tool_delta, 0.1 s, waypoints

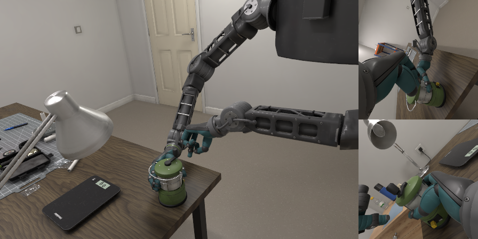R -80 505 653, 37 17 -91, -93 0 -38, 74, tips 15 2 124, 21 92 125, 4 90 125, -12 97 121. L -10 444 691, -48 87 -10, 53 20 -83, 0, tips 21 -44 81, 17 -48 124, 6 -44 74, -10 -40 66. Base. Camera 589, -4 42 91, 99 10 0

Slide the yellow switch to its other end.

R500500499500500500485t501539495i499478500m500489499r500492501 L518501512498486512500t500499500i500501500m500500500r500500501 B500500500
